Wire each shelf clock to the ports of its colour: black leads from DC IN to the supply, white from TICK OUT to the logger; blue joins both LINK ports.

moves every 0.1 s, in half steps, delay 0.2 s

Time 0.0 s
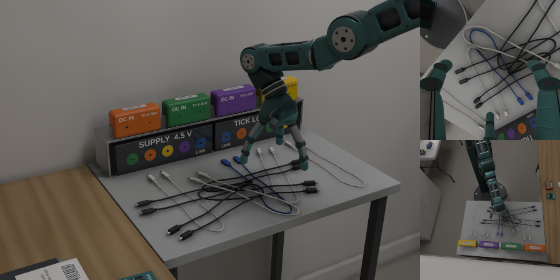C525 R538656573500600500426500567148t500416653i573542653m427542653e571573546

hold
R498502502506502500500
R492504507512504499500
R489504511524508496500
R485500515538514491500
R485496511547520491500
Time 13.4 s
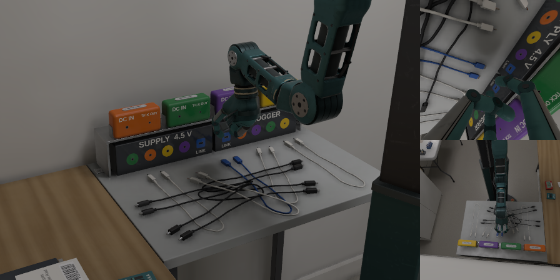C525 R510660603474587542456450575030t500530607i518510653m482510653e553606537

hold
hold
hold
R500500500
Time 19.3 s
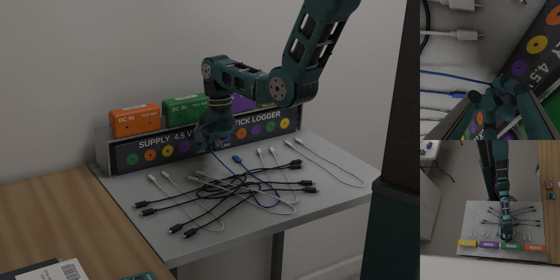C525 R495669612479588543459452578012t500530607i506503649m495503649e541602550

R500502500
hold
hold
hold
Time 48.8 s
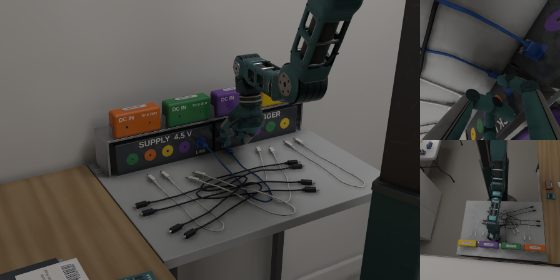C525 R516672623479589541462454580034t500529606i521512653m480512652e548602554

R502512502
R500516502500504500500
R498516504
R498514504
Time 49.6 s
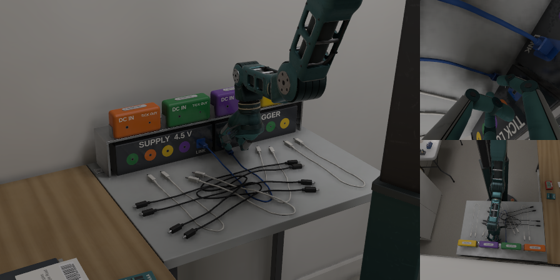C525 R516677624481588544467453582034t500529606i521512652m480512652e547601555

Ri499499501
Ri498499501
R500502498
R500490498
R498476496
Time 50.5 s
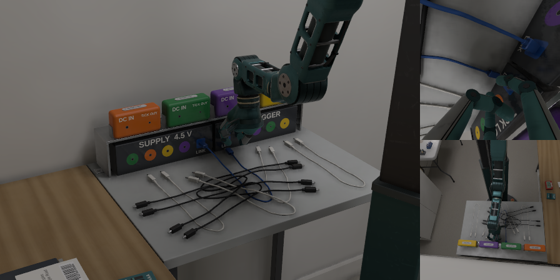C525 R515671622482588543467453582033t500529606i519511653m480512652e547602553

R494484494
hold
hold
hold
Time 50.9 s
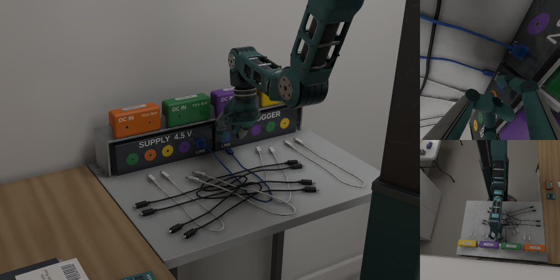C525 R513666620482588543467453582034t500529606i520512652m480512652e547603551

hold
hold
R500518500500502500500
R500538500
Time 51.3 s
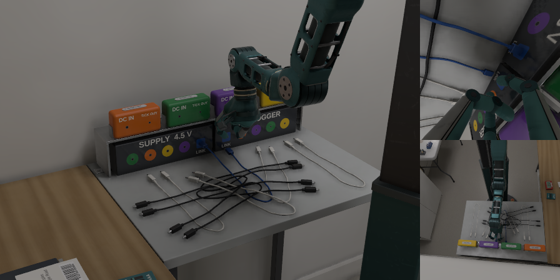C525 R513666620482588543467453582034t500529606i520512652m480512652e547603551

R500546500500502500500
R500544500500502500500
R500538500
R500530498
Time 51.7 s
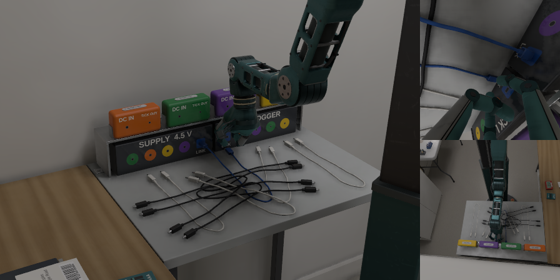C525 R513673620483588544468453582034t500529606i520512652m480512652e547602551

R500516498
R500506500
hold
hold
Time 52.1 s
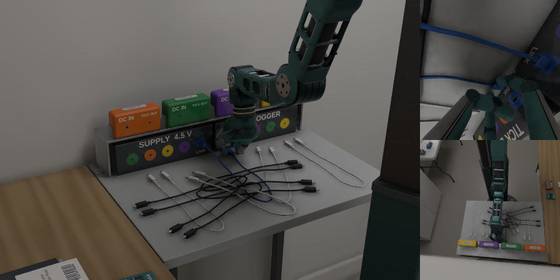C525 R513679620483588544468453582034t500529606i520512652m480512652e546602553

Ri491495500m510494500
Ri485491496m515491496
Ri484491495m516491495
Ri485491493m514492493
Ri482490490m518490490
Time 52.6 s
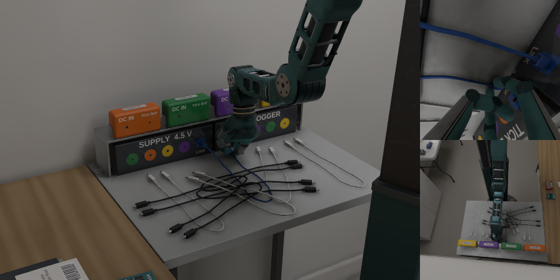C525 R513679620483588544468453582021t500529606i512507652m488507652e546602553

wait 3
Rt500500499
hold
hold
R503482490
R509460479
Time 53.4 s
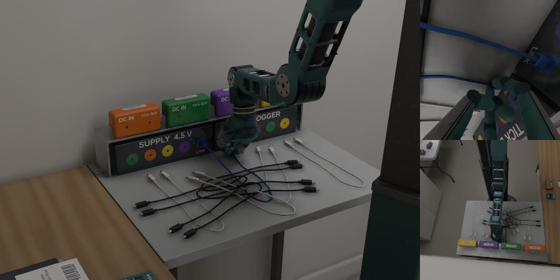C525 R513678620483588544468453582021t500529606i512507652m488507652e546602553

R520438465500494500500
R525430460500486500500
R523460478500482498500
R511500509500482498500
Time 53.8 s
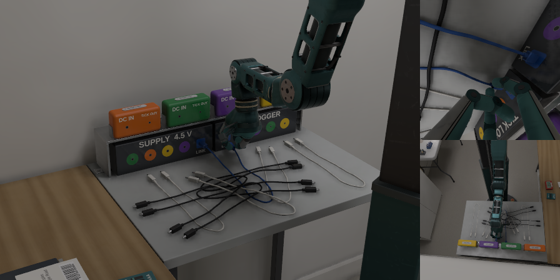C525 R516669615481588543466453581021t500529605i512507653m488507652e551605544

R494522530500486500500
R484522535
R488514523
hold
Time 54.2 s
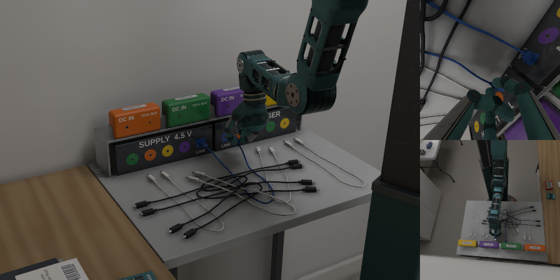C525 R517669617477588541457453577021t500529605i512507653m489507652e549604548

hold
hold
hold
hold
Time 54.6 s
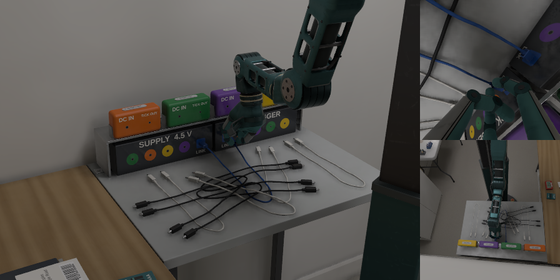C525 R516670619477588541457453577021t500529605i512507653m489507652e549603549

hold
hold
hold
R500510498498502498500
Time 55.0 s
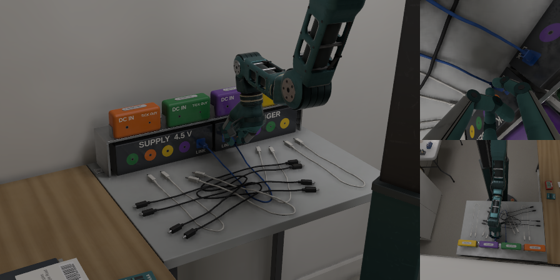C525 R516670619477588541457453577021t500529606i512507653m489507652e549603549

R500520496496506498500
R498526496494508496500
R498526496494508496500
R498524496494508496500
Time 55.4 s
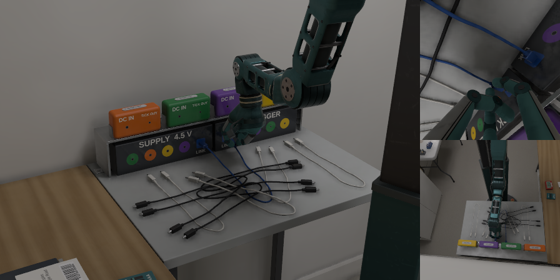C525 R516672618479589540458455579021t500529605i512507653m489507652e548603551

R500522494496506498500
R500514496498504498500
hold
hold
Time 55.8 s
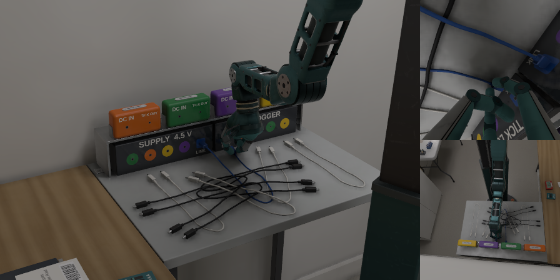C525 R516677618483591538461459582021t500529605i512507653m489507652e547602553

hold
hold
Ri511507500m489506500
Ri510506498m490506498
hold
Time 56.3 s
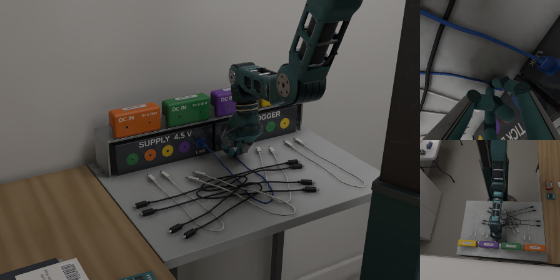C525 R516678617484591537462459583021t500529605i512507653m489507652e546602553

Rt500500501i506504500m493504500
Ri500500501m499500501
Ri498499502m502499502
Ri497498501
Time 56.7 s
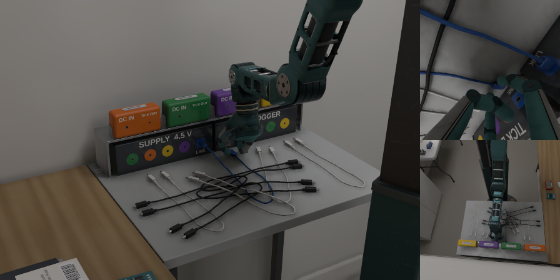C525 R516678617483591537462459583036t500529606i522513651m479512651e546602553

hold
hold
R500502500502500502500
R500504502504498504500
R500504502504498504500
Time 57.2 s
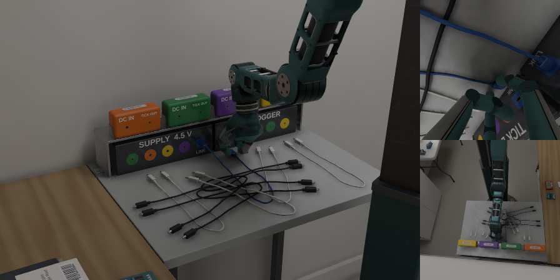C525 R516678617483591537462459583032t500529606i519511652m481511653e546602553

R500504500504498504500
R500504500506498504500
R502504500506498504500
hold
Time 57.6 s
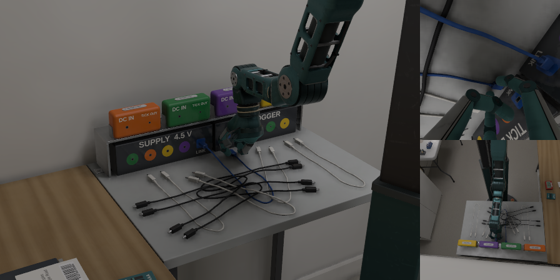C525 R515678618480589540462455581032t500529606i519511652m481511653e548603551

R500502500
hold
hold
Ri492495500m508495500
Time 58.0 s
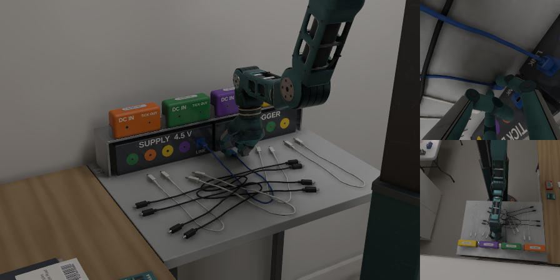C525 R516679618479588542462453580032t500529606i519511652m481511653e548603550

Ri484491495m516491495
Ri484491494m517490494
Ri482490491m519489489
Ri481489489m520488486
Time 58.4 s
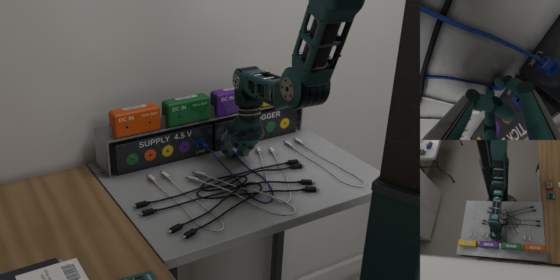C525 R516679618479588542462453579024t500529606i513508652m486508653e548603550

Ri481489488
hold
hold
Rt500500499
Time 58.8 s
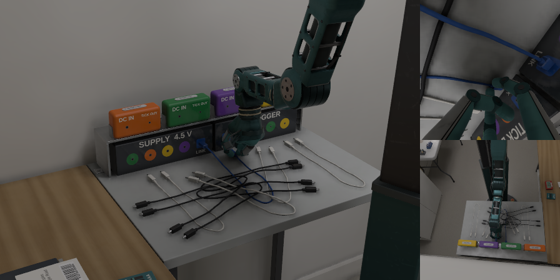C525 R516679618479588542462453579021t500529606i512507652m488507652e548603550

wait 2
R500490502500498500500
R500478504500496500500
R500470506500494500500
R500470506500494500500
R500470506500494500500
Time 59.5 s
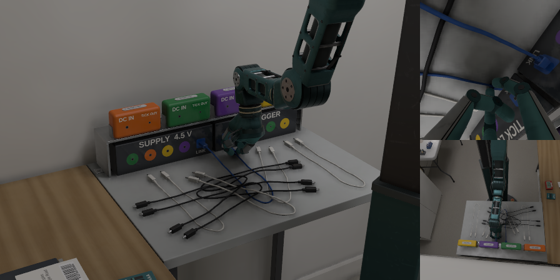C525 R516676618478588542460453579021t500529605i512507652m488507652e549603550

R500474504500494500500
R500484502
hold
hold
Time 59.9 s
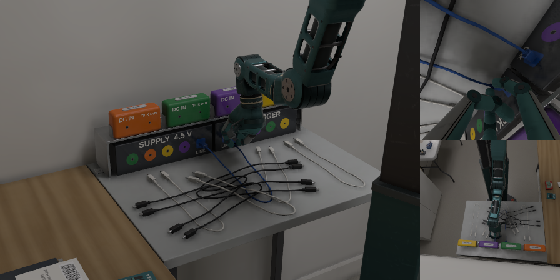C525 R516670619476588541457453577021t500529606i512507652m488507652e549603550

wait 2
R498498504500498500500
R496496506498496500500
R497498508
R496500506
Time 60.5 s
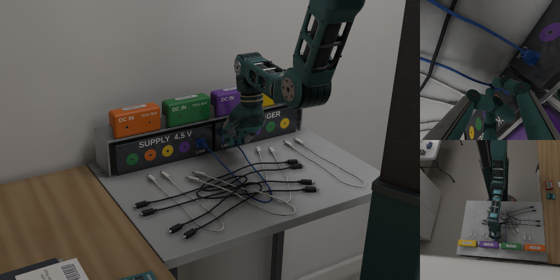C525 R515670619476588541457453577021t500529605i512507652m488507652e549603550

hold
R498498502
hold
hold
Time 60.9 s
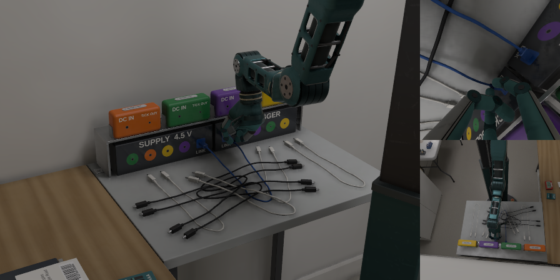C525 R515670621476589539456454577021t500529606i512507652m488507652e548602552

R498502502
R496502506
R497500508
R497498508
R497496508
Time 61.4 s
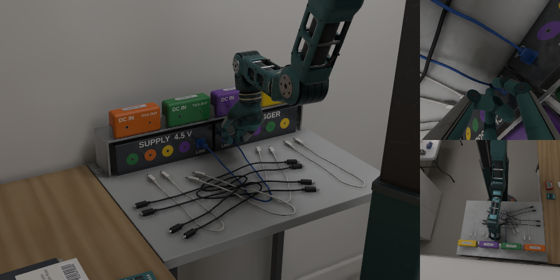C525 R514670621476589539456454577021t500529605i512507652m488507652e548602552

hold
R497498508
hold
hold
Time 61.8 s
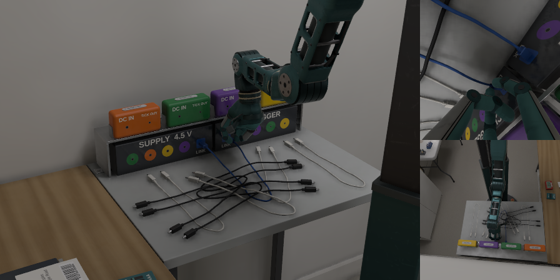C525 R514670621476589539455454577021t500529606i512507652m488507652e547602553

R495498510
R493498513
R493498513
hold
hold
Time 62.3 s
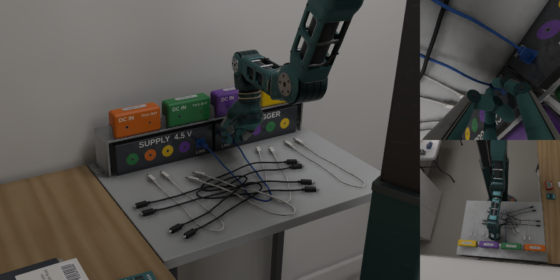C525 R514670622476589539455455577021t500529605i512507652m488507652e547602554

hold
hold
R493498515
hold
R493496517
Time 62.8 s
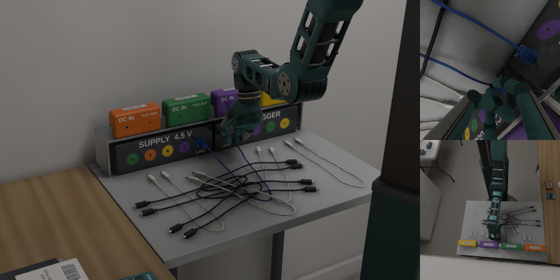C525 R514670622476589538455455577021t500529606i512507652m488507652e547601554

hold
hold
R493500513
Rt500500501
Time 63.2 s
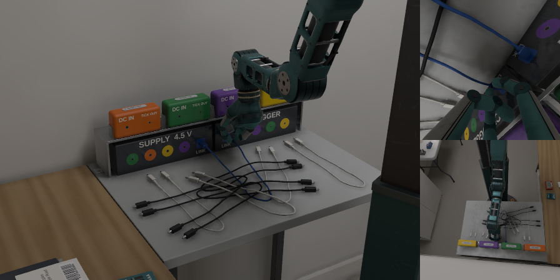C525 R514669622476589539455455577021t500529605i512507652m488507652e547601555

hold
hold
R491498517
R489498519
hold
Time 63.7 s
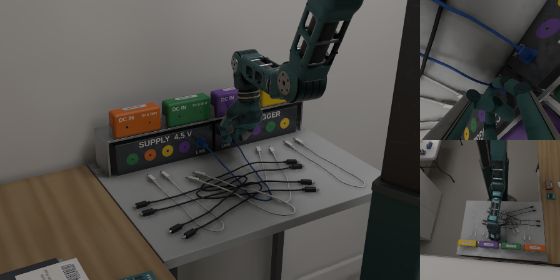C525 R514669622476589539455454577021t500529606i512507652m488507652e547601555

hold
hold
R495500512
R498502506
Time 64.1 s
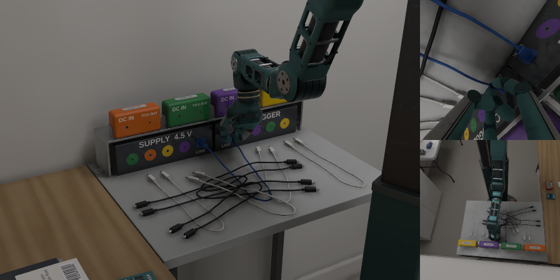C525 R514669622476589538455455577021t500529606i512507652m488507652e546601555

hold
hold
hold
hold
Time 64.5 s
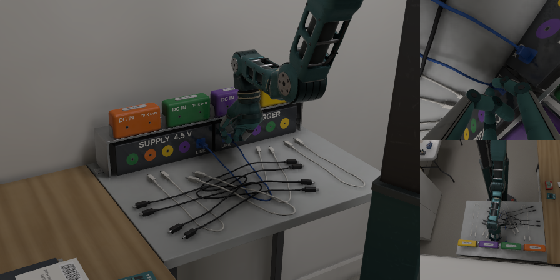C525 R514670622476589539455454577021t500529606i512507652m488507652e547601554

Ri499499497m502499497
Ri510506498m490506498
Rt500500499
Ri510506498m490506498
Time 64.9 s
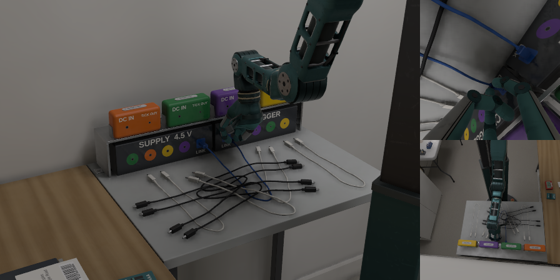C525 R514670622476589539455454577021t500529606i512507652m488507652e547601554

Ri507504502m493504502
Ri501501502m498501502
Rt500500501i499499503m501500503
hold
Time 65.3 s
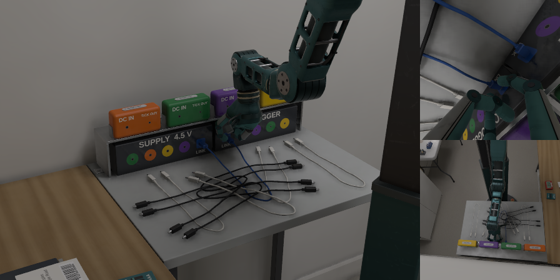C525 R513670623476589540456454577038t500529605i523513651m478513650e547601554

R500500498
hold
hold
hold
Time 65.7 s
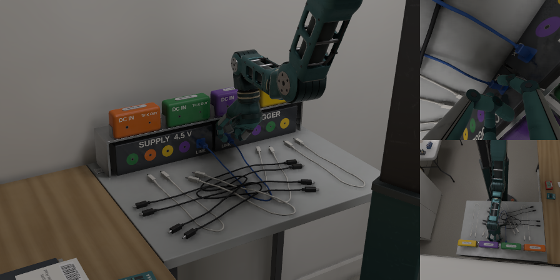C525 R514670623476589539456454577035t500529606i521512653m479512652e547601554

R502504496
R504510494
R505514492
R503512492
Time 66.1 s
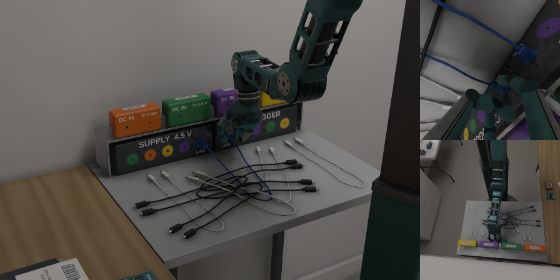C525 R514671622476589539456454577035t500529606i521512653m479512652e547602554

hold
hold
hold
Ri486492498m513492498
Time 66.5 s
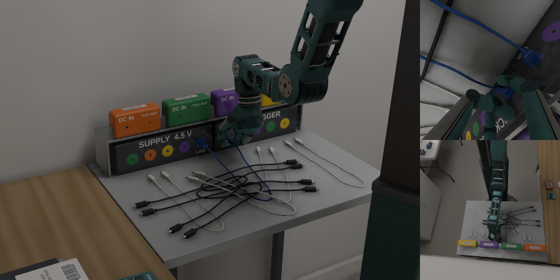C525 R514672621476589540456454577035t500529606i521512653m479512652e548602553

R502500500i480488489m520489490
Ri479488488m520488489
Ri481489487m519489487
Ri481489485m519489485
Ri481489485
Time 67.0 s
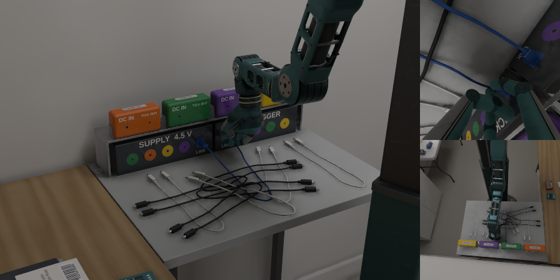C525 R514672621475589540456453577016t500529607i508505648m491505648e548602553

hold
Rt500500499i483490486
hold
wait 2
R498496502
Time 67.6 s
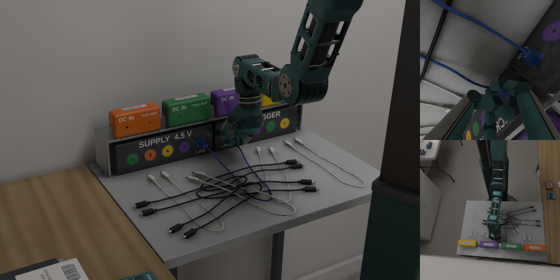C525 R514672621475589540456454577014t500529606i507504647m492505647e548602553

R498494504
R496494506
R495496510
R491496515
R489496519
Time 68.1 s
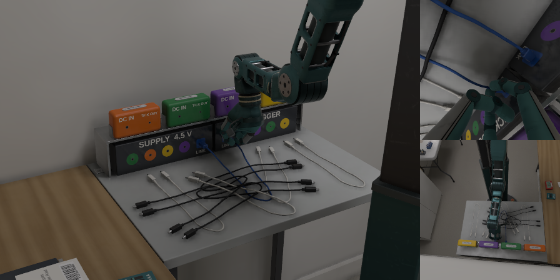C525 R514672621476589539456454577014t500529606i507504647m492505647e547602553

R488496525
R486496529t500500499
R484496529
R488498523
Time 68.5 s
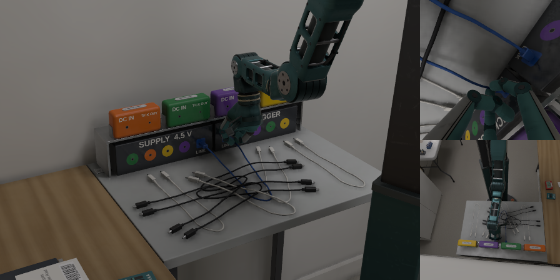C525 R514671623476589539455454577014t500529605i507504647m492505647e546601555

R488496523t500500501
hold
hold
R491496517
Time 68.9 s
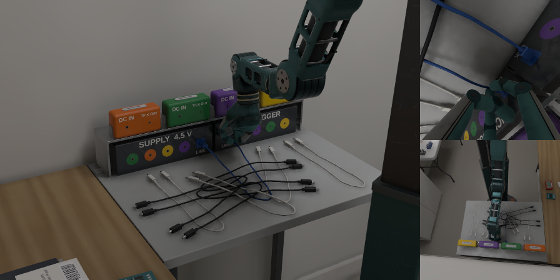C525 R514672623476589538455455577014t500529605i507504647m492505647e546601556

R497496508
R500498502
R502498498
R502498496t500500499
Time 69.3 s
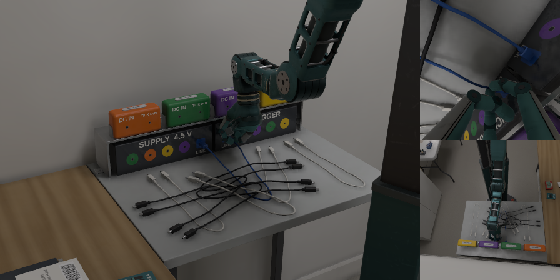C525 R514671622476589539455454577014t500529606i507504647m492505647e547601554

hold
hold
Rt500500501
Ri500500499m501499498
Ri510506499m490506499
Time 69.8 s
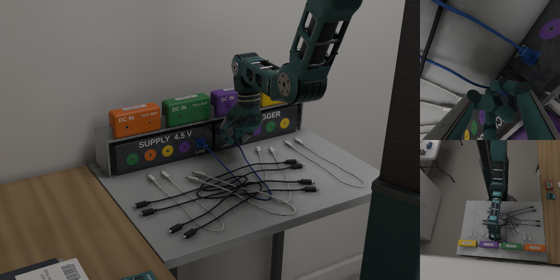C525 R514671622475588540456453577014t500529605i507504647m492505647e547602553

hold
Ri510506498m490506498
Ri511506503m489506503
Ri506504505m495503505
